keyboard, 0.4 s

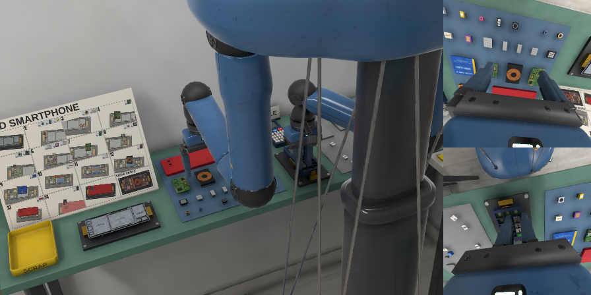R 142 959 1276, 0 100 0, -94 0 -34, 19. L -130 923 1245, 0 100 0, -94 0 -34, 94. Base. Camera 1006, -5 57 82, 100 9 0

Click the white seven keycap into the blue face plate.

R> d14 f1 w5
